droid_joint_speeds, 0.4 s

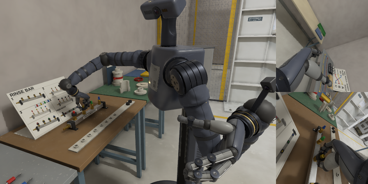R joints 88 47 -110 80 -91 106 -4, 490 -391 91, 0 -2 -100, -79 -61 1, 23, tips 15 26 124, 24 65 125, 6 64 125, -10 41 57, -22 41 52. L joints -16 10 104 143 88 -85 85, 221 496 362, 95 -30 5, -29 -90 33, 96, tips 15 12 123, 21 -106 124, 4 -106 125, -13 -107 122, -28 -104 102. Torso joints 734. Base. Camera 385 766 575, -22 -92 -33, -97 25 -3

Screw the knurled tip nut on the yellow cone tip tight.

[-0.22, 0.03, 0.30, -0.69, 0.87, -0.03, 1.32, 0.91, 0.000, 0.000, 0.000, 0.000, 0.000, 0.000, 0.000, 0.000, 0.000, 0.000, 0.000, 0.000, 0.000, 0.000, 0.000, 0.00, -0.01, -0.01, -0.01, 0.00, 0.00, -0.01, 0.00, 0.000, 0.000, 0.000, 0.000, 0.000, 0.000, 0.000, 0.000, 0.000, 0.000, 0.000, 0.000, 0.000, 0.000, 0.000, 0.003, 0.000, 0.000, 0.000]
